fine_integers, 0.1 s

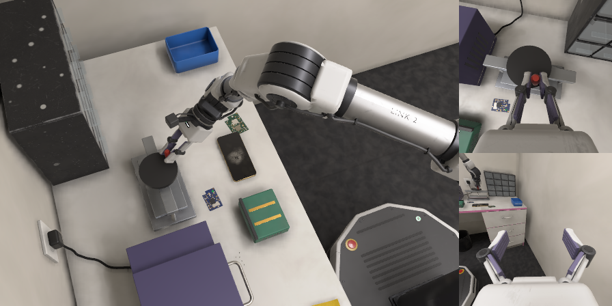R 621 -363 288, 47 88 -7, 88 -45 18, 96. L 451 742 147, -12 71 -70, 99 17 -1, 15. Camera -68 810 1139, 42 -19 -89, -36 -93 3
62057,-36274,28835,-15696,-11466,-16286,9600,45113,74229,14661,-15816,-18676,-6595,1483

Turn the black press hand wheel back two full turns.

62127,-36240,28806,-15678,-11478,-16288,9600,46919,76294,14773,-15883,-18612,-6699,1182
